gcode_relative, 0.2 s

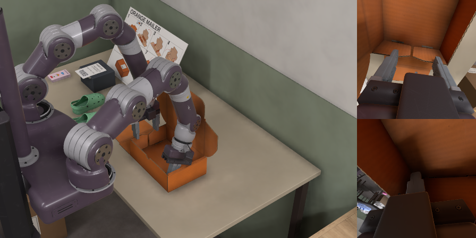R 385 -101 27, -42 -9 -90, 89 -24 -39, 0. L 436 117 83, -1 0 -100, -100 1 1, 75. Base. Camera -444 -1255 1349, 48 64 -60, 80 -60 0

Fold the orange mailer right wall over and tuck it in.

T1 G91 G1 X-0.5 Y1.0 Z-2.9
T2 G91 G1 X0.0 Y0.0 Z0.0 A-0.1 B-0.1 C0.0 S75.4
